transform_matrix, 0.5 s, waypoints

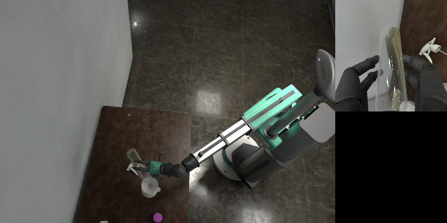R 275 923 240, 70 54 -47, -21 -48 -85, 45, tips 19 -31 146, 18 30 146, -18 26 146, -18 -27 146. Camera -42 1083 1667, 30 -31 -90, -62 -79 6
matrix: 0.684 -0.207 0.700 0.275 -0.695 -0.476 0.538 0.923 0.222 -0.855 -0.469 0.240; gripper: 0.045; thumb: 0.019 -0.031 0.146; index: 0.018 0.030 0.146; middle: -0.018 0.026 0.146; ring: -0.018 -0.027 0.146

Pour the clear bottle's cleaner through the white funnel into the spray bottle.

matrix: 0.670 -0.163 0.724 0.274 -0.684 -0.513 0.518 0.923 0.287 -0.843 -0.456 0.245; gripper: 0.031; thumb: 0.019 -0.012 0.141; index: 0.018 0.003 0.138; middle: -0.018 0.002 0.138; ring: -0.018 -0.002 0.138
